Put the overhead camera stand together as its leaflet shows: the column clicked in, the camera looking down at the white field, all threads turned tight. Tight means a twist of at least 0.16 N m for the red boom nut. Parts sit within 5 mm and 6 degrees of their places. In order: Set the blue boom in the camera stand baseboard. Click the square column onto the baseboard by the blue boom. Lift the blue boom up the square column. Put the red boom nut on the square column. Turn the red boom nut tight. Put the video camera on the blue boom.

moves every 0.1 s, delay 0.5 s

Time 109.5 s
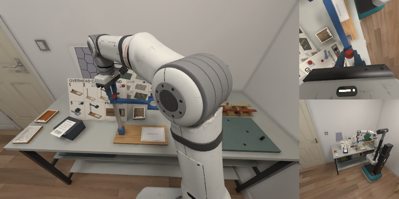C538 R456581358500600500468500405027e516522287 E502538

hold
R500501500500501500523
hold
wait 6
R500488500
R502477501501500500510
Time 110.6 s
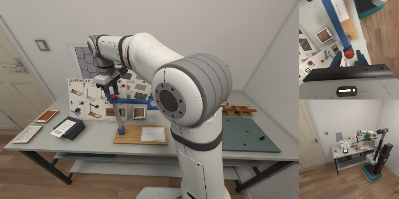C538 R456581358500600500467500406050e516522287 E502538

R509474506502499501500
R519476514504496503522
R532483527507490504500
R543491536510485504516
R548499541513481502500
R549504542515479500511
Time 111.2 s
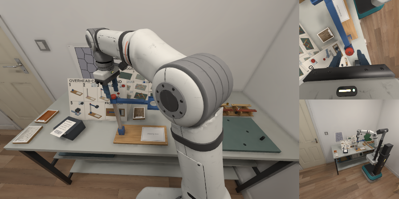C538 R456575359500600501467501406052e516522287 E502538

R548508543517479497500
R548511544518479493511
R547514544518478488500
R547517544518478485507
R548519544517479481500
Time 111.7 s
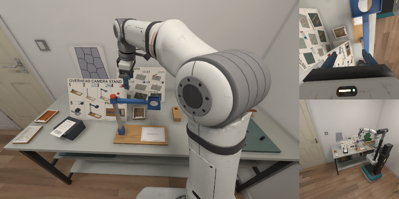C538 R479570379491598519495519402090e527519284 E502538

R548521542515481478500
R547524541512482475500
R547525541509484473500
R546526540504485473500
R546528538500487474500
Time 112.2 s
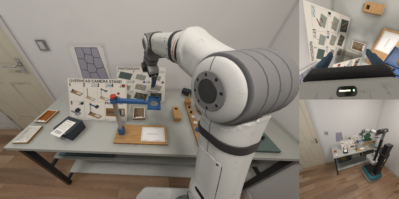C538 R506578402498589546541543419107e532519285 E502538

R546529536497489476500
R545530535494490479500
R544530536495493486500
R544531536497497493500
R544531535
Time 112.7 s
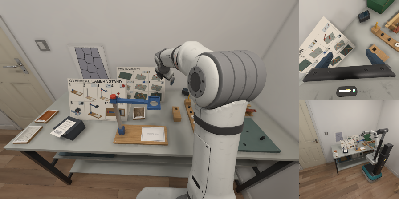C538 R531592424521578559579522442107e533524299 E502538

R543531535500500499500
R542532535
R542532535
R541532534
R539531532
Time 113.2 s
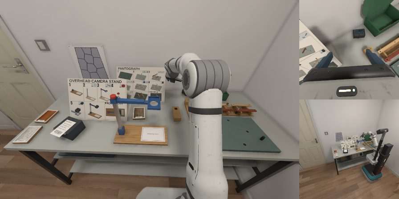C538 R553606441531577556587500451107e536533316 E502538

R532527526
R523521520
R513513512
R507508507
R503504503
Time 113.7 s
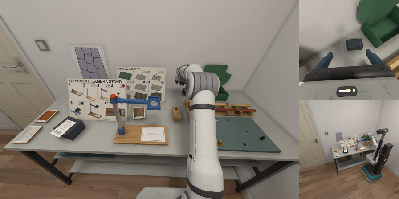C538 R578625461532577556587500451107e549554339 E502538

R501503501
hold
R499500500
R499500500
hold
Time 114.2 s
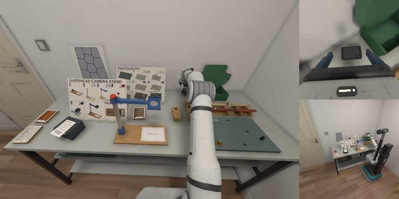C538 R586632467532576556587500451107e553564345 E502538

hold
R502507500
R505516501
R507522503
R506522504500500500495
R505521505
